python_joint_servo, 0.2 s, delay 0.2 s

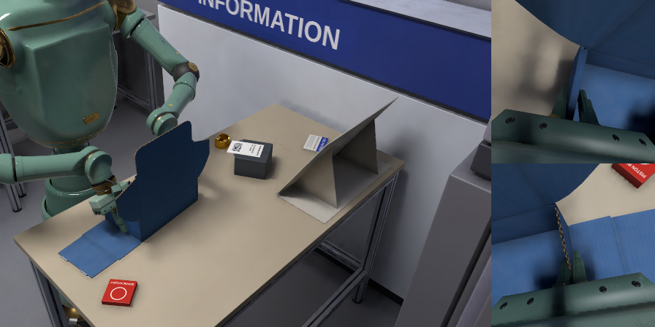R joints 48 40 -73 102 52 -83 90, 492 -190 22, 44 -1 -90, -1 -100 0, 2. L joints 57 17 -78 88 66 -95 97, 494 40 37, 31 -3 -95, -2 -100 3, 20. Torso joints 351. Base. Camera 1317 -807 961, -46 67 -58, 81 58 3
right.servo_j([0.841, 0.696, -1.273, 1.783, 0.908, -1.454, 1.563])
right.gripper.move(0.002)
left.servo_j([0.996, 0.292, -1.356, 1.537, 1.146, -1.667, 1.698])
left.gripper.move(0.020)
torso.move(0.351)
base.move(0.000, 0.000, 0.000)

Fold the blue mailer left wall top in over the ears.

right.servo_j([0.829, 0.695, -1.278, 1.774, 0.871, -1.428, 1.564])
right.gripper.move(0.001)
left.servo_j([1.003, 0.312, -1.355, 1.554, 1.163, -1.693, 1.696])
left.gripper.move(0.005)
